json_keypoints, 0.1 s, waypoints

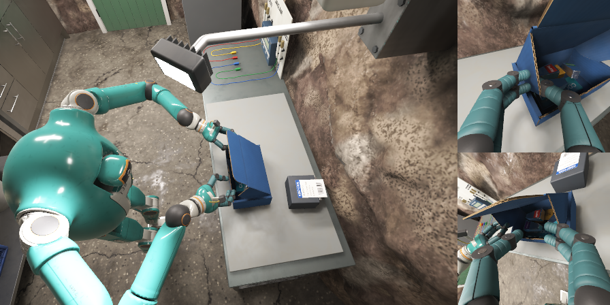R 540 -105 208, 64 55 -54, 22 -80 -56, 34, tips 0 -26 145, 12 25 147, -12 25 147. L 593 109 139, 81 -41 -41, -45 -89 0, 2, tips 0 7 145, 12 -13 147, -12 -12 145. Base. Camera 532 -441 1005, 3 51 -86, 99 -11 -3
{"right": {"points": [463.4, -171.0, 273.0, 534.0, -83.3, 223.4, 546.0, -126.5, 193.4], "thumb": [0.0, -26.1, 145.3], "index": [11.5, 24.9, 146.7], "middle": [-11.5, 25.0, 146.6]}, "left": {"points": [495.5, 158.4, 188.3, 588.2, 99.2, 138.9, 598.3, 119.1, 139.0], "thumb": [0.0, 7.2, 145.5], "index": [11.5, -12.8, 146.8], "middle": [-11.5, -11.6, 144.5]}, "base": [0.0, 0.0, 0.000]}

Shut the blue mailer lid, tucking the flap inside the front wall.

{"right": {"points": [456.3, -171.9, 297.9, 523.2, -79.3, 252.7, 523.5, -114.4, 212.5], "thumb": [0.0, -25.7, 145.2], "index": [11.5, 25.0, 146.7], "middle": [-11.5, 24.7, 146.5]}, "left": {"points": [496.7, 157.3, 188.8, 588.2, 98.5, 137.0, 597.4, 116.3, 136.9], "thumb": [0.0, -0.9, 141.6], "index": [11.5, 0.5, 142.7], "middle": [-11.5, -10.4, 144.5]}, "base": [0.4, -0.1, 0.000]}
